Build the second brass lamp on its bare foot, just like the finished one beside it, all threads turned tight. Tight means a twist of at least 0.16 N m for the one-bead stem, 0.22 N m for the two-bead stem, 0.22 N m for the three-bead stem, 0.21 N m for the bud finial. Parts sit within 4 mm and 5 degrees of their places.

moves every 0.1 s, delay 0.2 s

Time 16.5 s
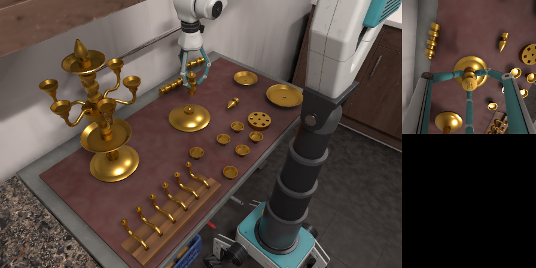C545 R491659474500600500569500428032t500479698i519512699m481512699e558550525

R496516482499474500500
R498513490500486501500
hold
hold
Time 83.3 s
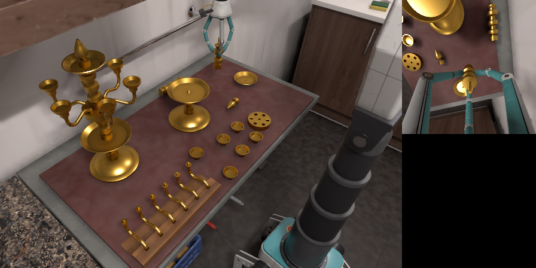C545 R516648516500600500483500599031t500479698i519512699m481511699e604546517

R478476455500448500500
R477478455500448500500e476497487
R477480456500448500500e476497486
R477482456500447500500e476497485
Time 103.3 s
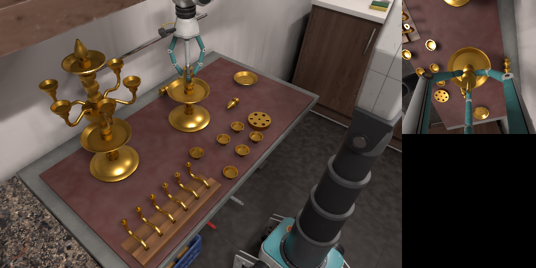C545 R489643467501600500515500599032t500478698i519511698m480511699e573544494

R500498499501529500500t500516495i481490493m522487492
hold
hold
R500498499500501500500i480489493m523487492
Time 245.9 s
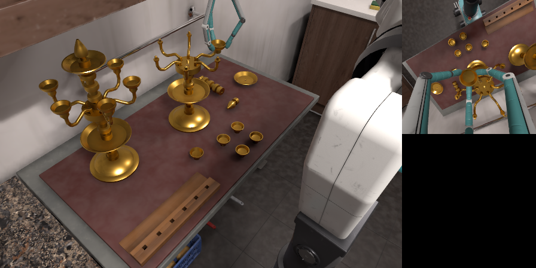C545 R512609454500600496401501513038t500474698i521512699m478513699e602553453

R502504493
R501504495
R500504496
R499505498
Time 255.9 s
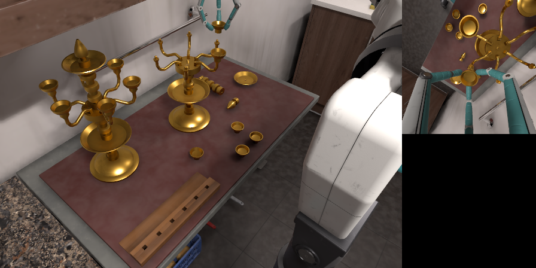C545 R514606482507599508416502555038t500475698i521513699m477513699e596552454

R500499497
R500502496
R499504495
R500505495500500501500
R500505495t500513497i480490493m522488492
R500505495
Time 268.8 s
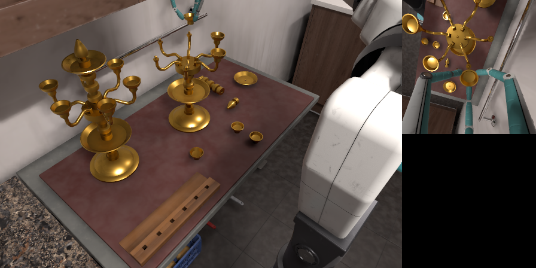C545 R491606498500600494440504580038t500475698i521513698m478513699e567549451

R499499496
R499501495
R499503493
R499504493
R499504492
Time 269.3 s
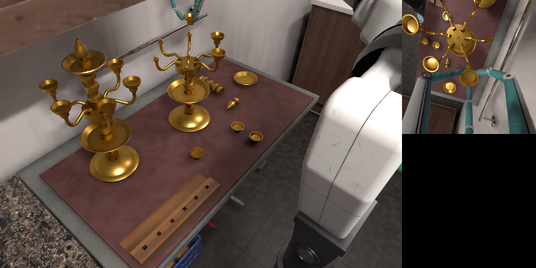C545 R491607497500600494440504580038t500475698i521513698m478513699e568549451

R499503493
R498503492
R498503493501500500500
R499504493
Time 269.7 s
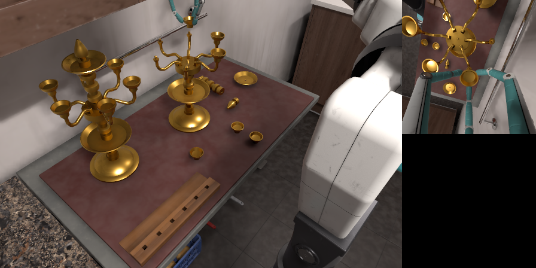C545 R490608496500600494440504580038t500475698i521513698m478513699e568550451

R499504494
R500504495
R500504496500500499500t499514497i477490493m525488491
R500505497
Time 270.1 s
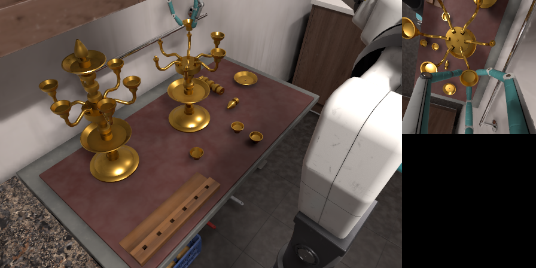C545 R490610494500600495440504580038t500475698i521513698m478513699e569551451

R500505497
R500505497t499513497i478491493m523489492
R500505497t499511497i480492493m521489492
R501498498t499510497i482492494m520490493
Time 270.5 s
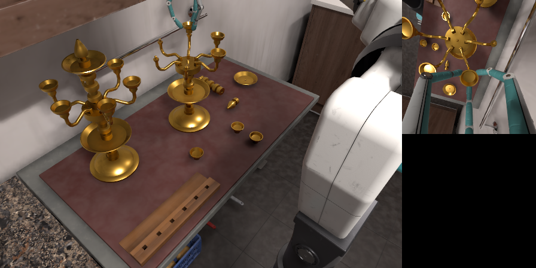C545 R490612494501600495440504580038t500476699i522514699m478514699e569552451

Rt499509498
Rt499509498
R500497497t499509498
hold
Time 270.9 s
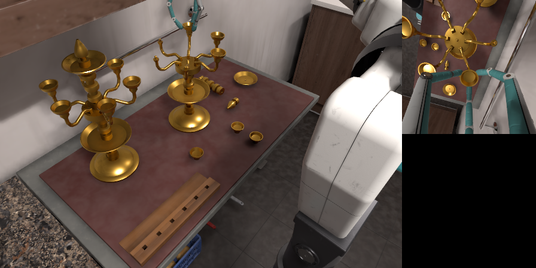C545 R490612494501600495440504580038t500475699i522514699m478514699e569552451

hold
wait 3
R500500498
R501502497500499500500
R501504497
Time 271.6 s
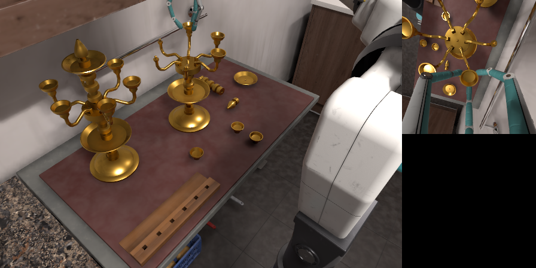C545 R490612494501600495440504580038t500475699i522514699m478514699e569552451

R501504497
hold
hold
hold
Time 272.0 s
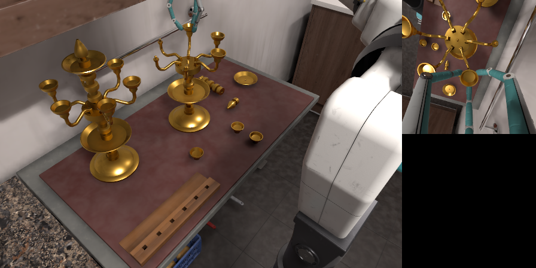C545 R490614494501600495439504579038t500475699i522514699m478514699e569553452

R500500497t500505499i490496498m511495497
Rt500501500i499500500m501499500
Rt500499500i501500500m499500500
R500499498t500498500i502500500m499500500
R500499498t500497500i502500500m499500500
Rt500497500i502501500m499501500
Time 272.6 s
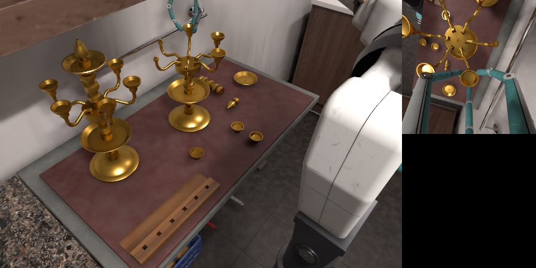C545 R490614493501600495439504579042t500474699i523515699m475515699e569553452

Rt500492500i507504500m493504500
Rt500492500
Ri506503500m495502500
hold
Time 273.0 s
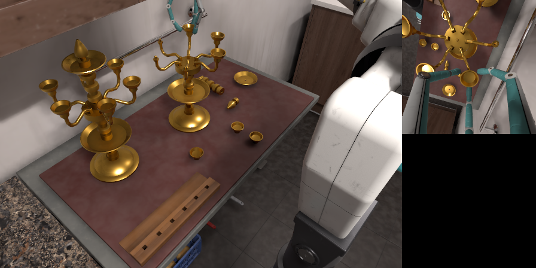C545 R490614493501600495439504579056t500466699i529518699m470518699e569553452

R500492498
R500479499
R498466489501499500500
R496458470501495500500t500499500
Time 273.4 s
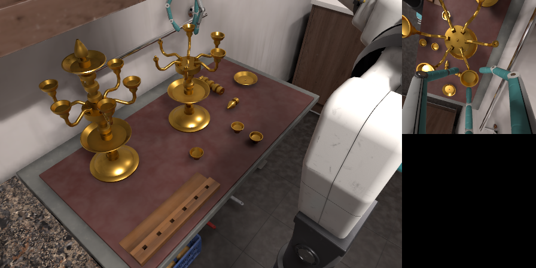C545 R490613494501600495439504579060t500464699i531519699m468518699e569552451

R496460447501490500500
R501469429501485500500e521489504
R508483419501481499500e529494504
R516497415501479499500
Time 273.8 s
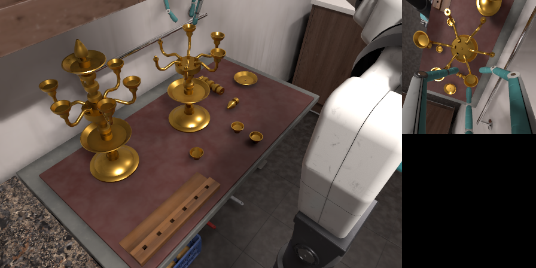C545 R489600481501600496432503574060t500463699i531519699m468518699e573548452

R523510416501479499500
R527521419501480498500
R530530423501481498500
R530538427501481498500
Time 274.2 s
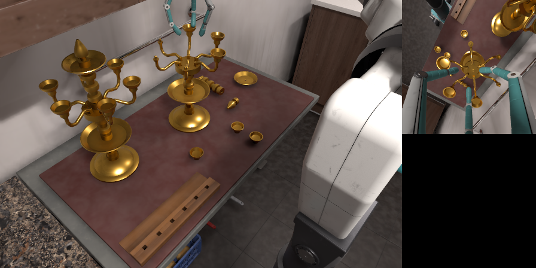C545 R495602454502600500417502556060t500463699i532519699m468518699e583549453

R530546431500481498500e521518502
R527553436500481498500
R524560441500481498500
R519567447500481498500
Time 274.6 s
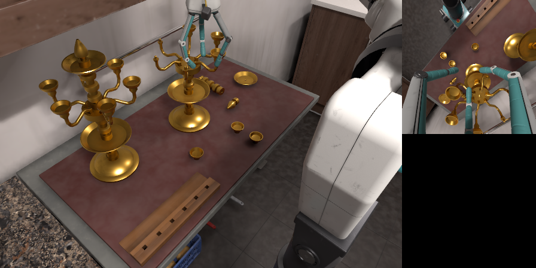C545 R505616432504600502407503537060t500463699i532519699m468518699e589554454

R513572455501481498500
R506576463501481498500
R497580473501482498500e485542495
R488581482501482498500e480541493
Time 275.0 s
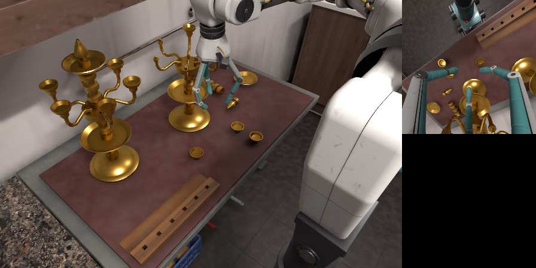C545 R510639417506600504401505516060t500463699i532519699m468518699e587566454

R480581492501484499500e478539491
R473577501501486499500
R470568507501489500500
R472555510501492500500
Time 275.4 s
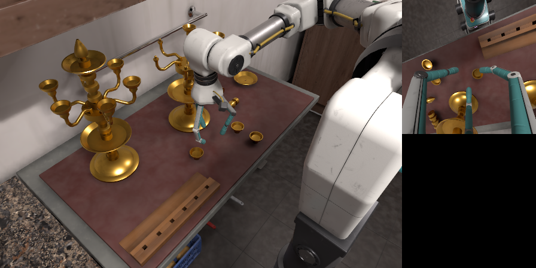C545 R505666413507600506400508498060t500463699i532519699m468518699e579579451

R479538508
R488521505
hold
hold
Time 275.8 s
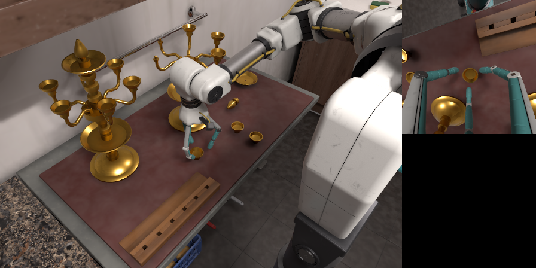C545 R497681417508599507401508491060t500463699i532519699m468518699e572587448

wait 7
R500499499
hold
hold
R500504499
R500509500
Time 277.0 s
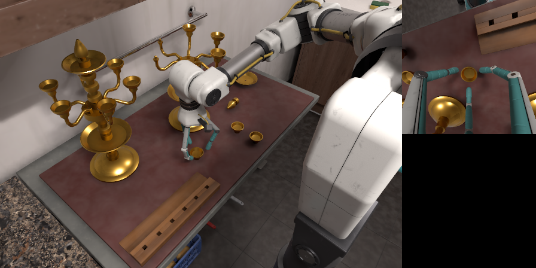C545 R496682417507599507401508491060t500463699i532519699m468518699e572587448

R501514500
R501514500
R501510499
R500505498
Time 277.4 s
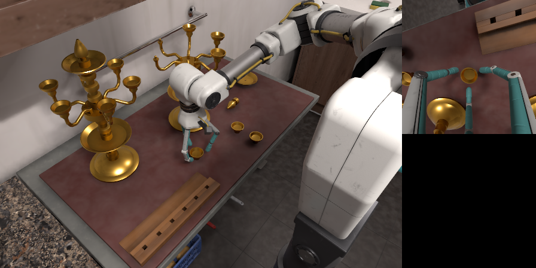C545 R497685418507599507401508491060t500463699i532519699m468518699e572589447

hold
hold
hold
R500499499t500502500i498499500m502499500
Rt500507501i494496501m507496501
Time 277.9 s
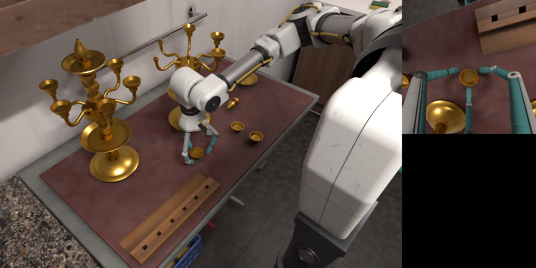C545 R497687417507599507401508491060t500463699i531519699m468518699e572590447

Rt500506501i495497501m505498501
Rt500505500i493496499m507496499
Rt500502500i498499500m502499500
Ri498499499m502499499
Rt500509498i490494498m510494498
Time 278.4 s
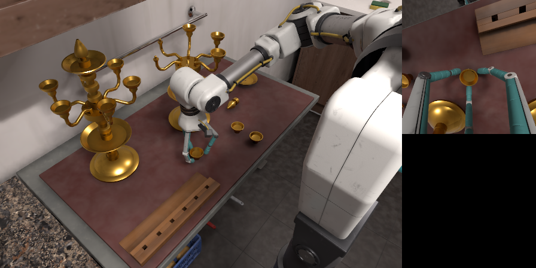C545 R497687417507599507401508491045t500470699i525515699m475514699e572590447

Rt500502500i499499500m502499500
Rt500504499i496498499m504498499
Rt500510497i487493496m513492496
Rt500518494i478487492m522487492
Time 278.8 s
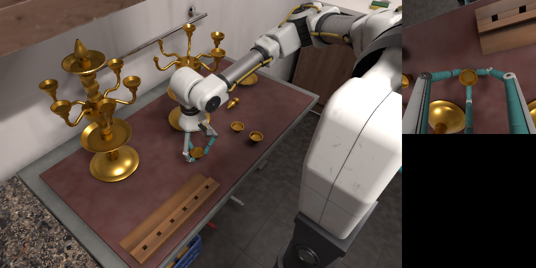C545 R497687417507599507401508491040t500473699i523513699m478513699e572590447

Rt500519495i477486492m523486492
R500497498t500517495
R500490498
R500482498
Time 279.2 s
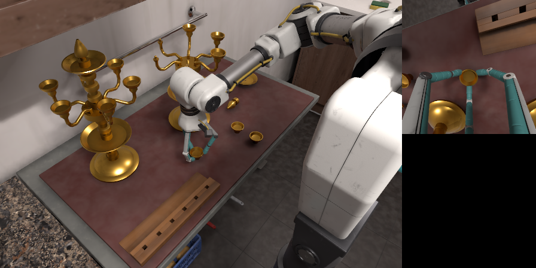C545 R497687417507599507401508491038t500475698i521514698m479513699e573590447

R500475499
R500474499e502484506
R500481499e502487505
R500489499e501492503
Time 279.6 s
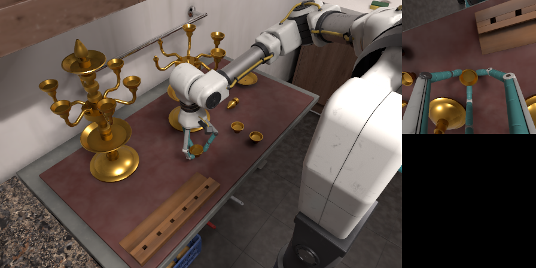C545 R497682417507599507401507491038t500475698i521513698m479513699e573587448

hold
hold
Rm522485492
hold
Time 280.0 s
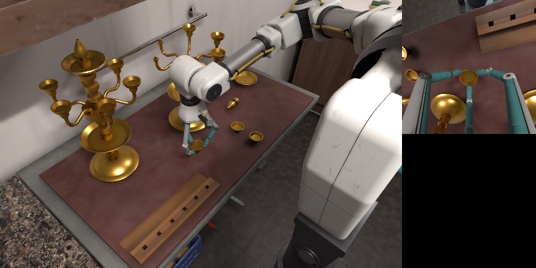C545 R497678417507599507401508491038t500475698i521513698m479513699e573585449

R501493495
R503484490
R506469482
R508455473
R509444466
R508438461
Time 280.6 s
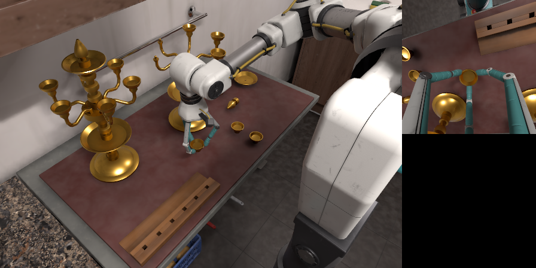C545 R498673414507599508401507491038t500474698i521513698m479513699e573582449

R507435459e486471503
R505434458e480468501
R503433459t500516496i479485492m522484491e476465499
R500433458
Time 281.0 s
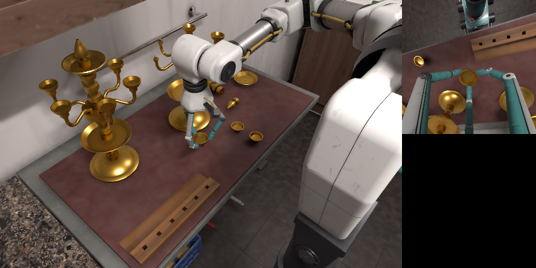C545 R500653402506600508401507491038t500474698i521513698m479513699e568574450

R498432460
R496432461
R494432464e473438489
R491433468
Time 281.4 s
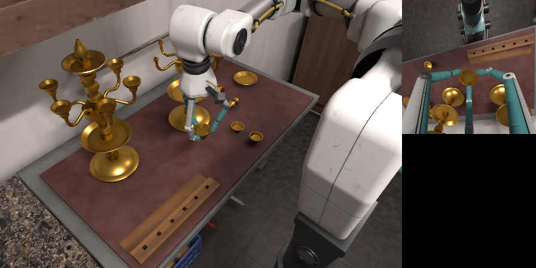C545 R500631389506599508401507491038t500474699i522513698m479513698e558562448

R490438475
R491449482e490460490
R494464490e497469493
R497480495e502480497
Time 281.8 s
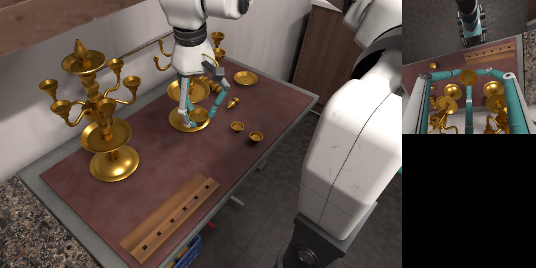C545 R498610380507599508401507491038t500474699i522513698m479512698e550543444

R499491497
Rm521485492
hold
hold
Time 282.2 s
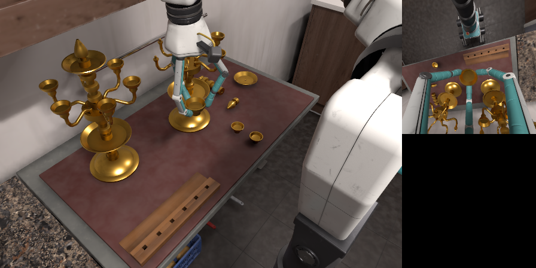C545 R497603378507599508401508491038t500474699i522513698m479512698e550538442

hold
hold
B500498500
B501490500
B502479500
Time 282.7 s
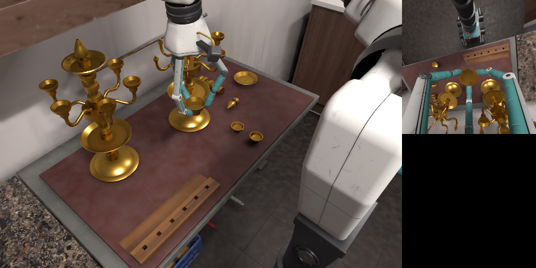C545 R496603378507599508401508491038t500474699i522513698m479512699e550538442

B502467500
Rm520484492 B502457500
B503448500
B504441500
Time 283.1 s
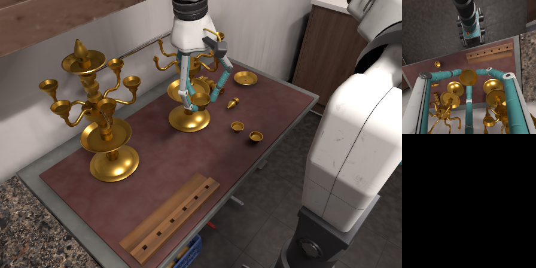C545 R503603386508599508401508491038t500474699i521513698m479512699e559538452

B505436500
B505433500
B505432500
B505432500
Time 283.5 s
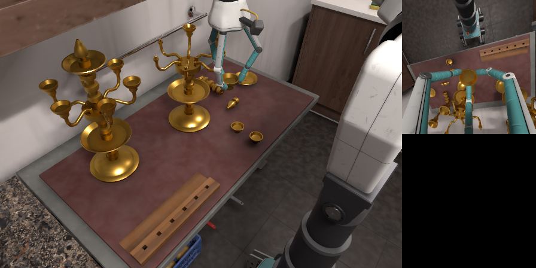C545 R519603405507599507401508491038t500473699i521512698m479512699e572538467

B505434500
B504437500
B504443500
B503450500
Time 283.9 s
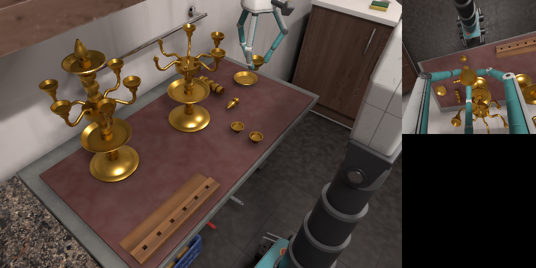C545 R540603429507599507401508491038t500473699i521512698m479512699e593538492

B503460500
B502470500
B502481500
hold
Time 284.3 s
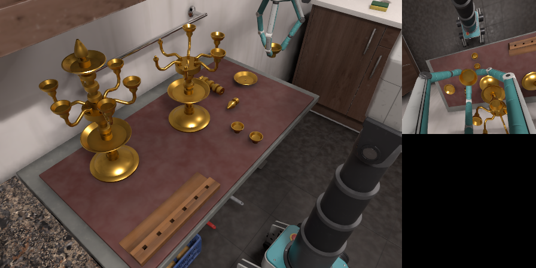C545 R551603442507600507401507491038t500473699i521512698m479512699e601538503

B508499500
R498499496 B523503500
B540503500
B551503500
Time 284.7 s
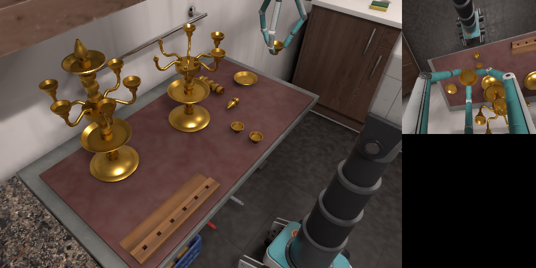C545 R550603444507599508401507491038t500473699i521512698m479512699e600537508

B557503500
B557504500
B551504500
R502498497500500500500i480485492m521485492 B539503501
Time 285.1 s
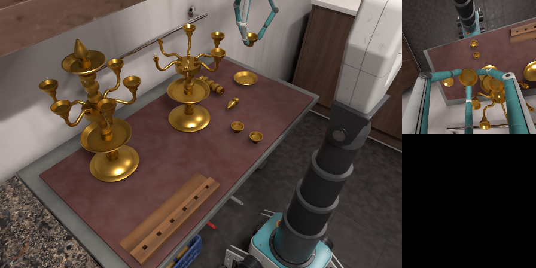C545 R534603458507599507401508491038t500473699i521512698m479512699e590538520

B523502501
hold
hold
hold
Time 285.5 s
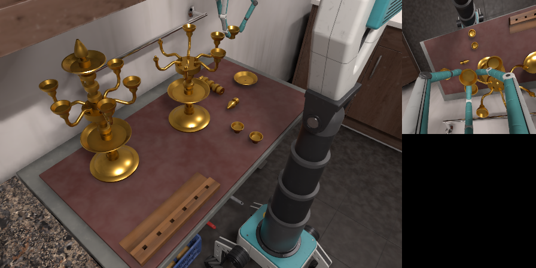C545 R523603468507599507401508491038t500473699i521512698m479512698e577538531

hold
hold
hold
hold
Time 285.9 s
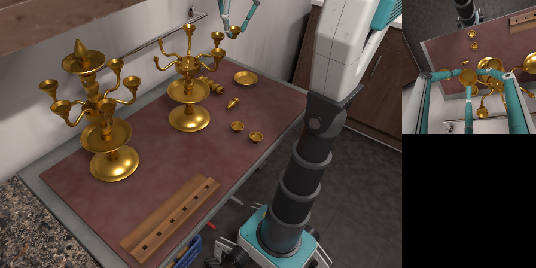C545 R524603467507599507401508491038t500473699i521512698m479512698e577538531

R489498501500504500500
R475497506500509499500
R455494512500515499500
R440492516499519498500
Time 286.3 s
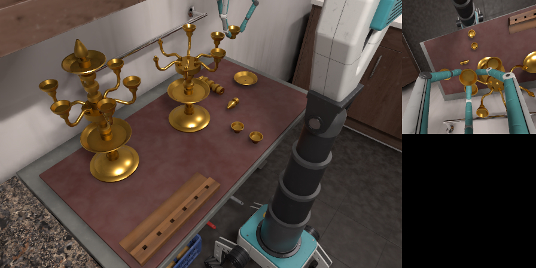C545 R521603468508599507400508494038t500473699i521512698m479512698e576538530

R429490519500522498500e470486478
R423490521500523498500e466481472
R420491522500523499500e461484467
R420494522500522499500e457495464
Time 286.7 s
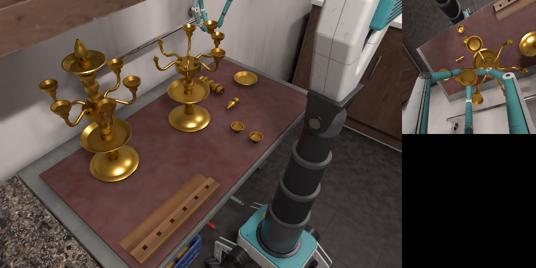C545 R500600474512599504402511517038t500473699i521512698m479512698e566535524

R424502522501523499500
R431510520501523499500
R448517515501519499500
R466519509501513500500
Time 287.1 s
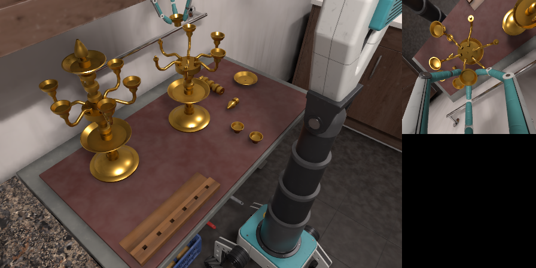C545 R475600481515599500410514542038t500473699i521512698m479512698e551534511

R483514504501507501500
R494508501501503501500
hold
hold
